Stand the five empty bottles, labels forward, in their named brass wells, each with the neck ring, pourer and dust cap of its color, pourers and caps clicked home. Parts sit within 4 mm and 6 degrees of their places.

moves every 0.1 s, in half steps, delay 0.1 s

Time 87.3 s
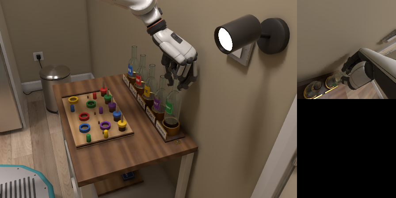C534 R530614446502600500592498461015t520545677i534581678m508583678r486561579l469560572e395535442

R500502497500504500500
hold
hold
hold
hold
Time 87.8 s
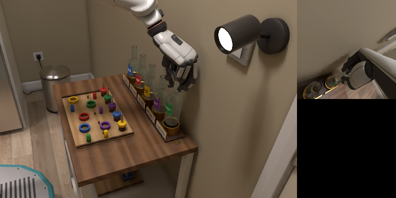C534 R531614445501600500591498459015t520545677i534581678m508583678r486561579l469560572e396535442

R499506499
R499516499
R497528500497500500500
R497532503
R499530504497500500500
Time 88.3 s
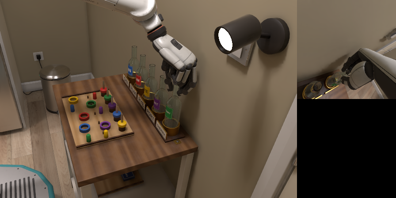C534 R531620445501600498591498459015t520545677i534581678m508583678r486561579l469560572e397537442

R499526504
R497520503
R497512500
R499504499
hold
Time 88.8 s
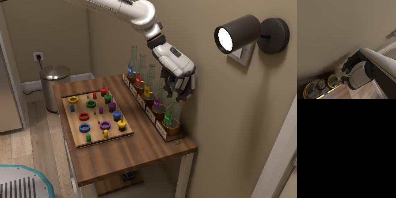C534 R531626446501600497591498459015t520545677i534581678m508583678r486561579l469560572e398538443

hold
Rt502507498i499495498m500497498
Rt501502499i500498499m500499499
Rt500499500i500501500m500501500
Rt500499500i500502500m500502500
Rt500499500i500502500m500502500
Rt500498500i500503500m500503500
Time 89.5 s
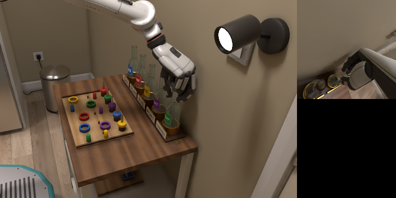C534 R531626446501600497591498459020t520543677i534583678m509585677r486561579l469560572e398538443

Rt500495500i500507500m500506500r500499502l500499502
Rt501489500i500514500m500511501
Rt501486500i500517500m500515501r500497508l501497507
Rt501489500i500515500m500513500r500498505l502496506
Rt500496500i500508500r500496506l501498507
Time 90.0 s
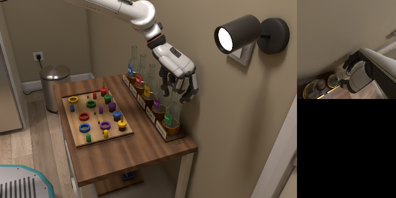C534 R531626446501600497591498459052t521528677i534602678m509601678r486558586l469556578e398538443

Rr500497505l500500504
Rt500501500l500501504
Rr500500503
R497496500r500501502l501500502
R497478500r500501502l501499501
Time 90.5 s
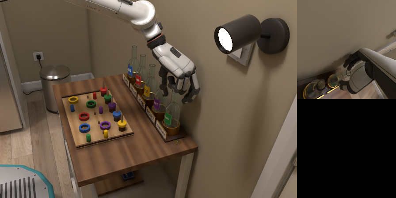C534 R531626446501600497591498459055t521528677i534604678m509604678r486556592l469556584e398538443

R497456500r500501502
R489432500
R473424503
R444448508499502501500
R417488513
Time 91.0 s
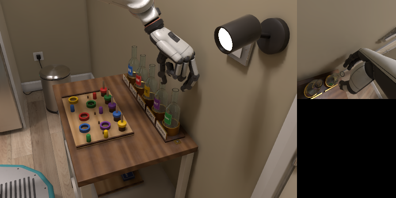C534 R525611447502600497591497459055t521528677i534604678m509604678r486557594l470555584e390531443

R407520515
R406532514501500501500
R406540514501502501500
R406540514
R406540514
